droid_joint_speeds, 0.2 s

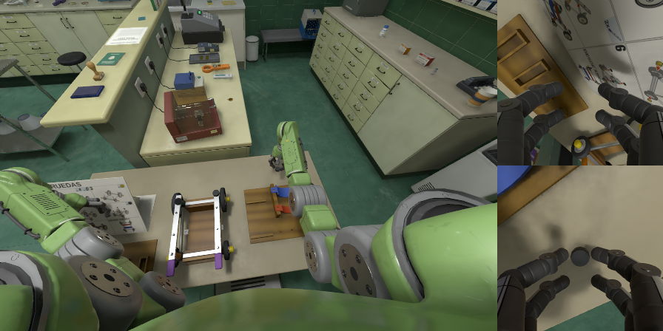R joints 5 12 40 44 140 118 76, 577 -241 47, 0 0 -100, 51 86 0, 25, tips 18 -20 147, 18 21 147, -18 21 147, -18 -21 147. L joints 51 -5 91 14 128 140 -137, 356 522 168, -8 -13 -99, 84 -54 0, 38, tips 18 27 146, 18 -27 146, -18 -27 146, -18 27 147. Torso joints 785. Base. Head -8 56. Camera 105 -9 792, 55 -8 -83, -14 -99 0

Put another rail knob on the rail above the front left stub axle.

[0.02, 0.07, -0.09, -0.04, 0.06, -0.10, 0.04, 0.81, 0.000, 0.000, 0.000, 0.000, 0.000, 0.000, 0.000, 0.000, 0.000, 0.000, 0.000, 0.000, 0.00, 0.00, 0.00, 0.00, 0.00, 0.00, 0.00, 0.69, 0.000, 0.000, 0.000, 0.000, 0.000, 0.000, 0.000, 0.000, 0.000, 0.000, 0.000, 0.000, 0.000, 0.000, 0.000, 0.00, 0.00, 0.00]
